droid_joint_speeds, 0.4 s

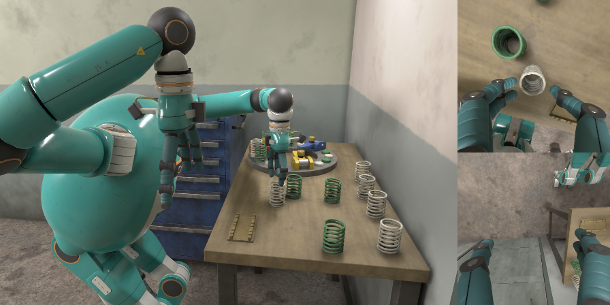R joints 109 120 -44 113 124 -115 -58, 328 -418 1069, 0 0 -100, 0 100 0, 126, tips 0 -75 146, 12 74 147, -12 74 147. L joints 117 47 -66 102 -83 98 9, 479 39 896, 0 0 -100, 30 -95 0, 52, tips 0 35 145, 12 -35 146, -12 -34 146. Torso joints 352. Base. Camera 503 -920 1287, -17 93 -31, 98 17 -2

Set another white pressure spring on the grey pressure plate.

[0.00, 0.00, 0.00, 0.00, 0.00, 0.00, 0.00, 0.00, 0.000, 0.000, 0.000, 0.000, 0.000, 0.000, 0.000, 0.000, 0.000, -0.10, -0.01, -0.05, 0.05, -0.10, -0.08, -0.01, 0.59, 0.000, 0.005, 0.000, 0.000, -0.003, 0.001, 0.000, -0.003, 0.001, 0.000, 0.000, 0.000, 0.000]
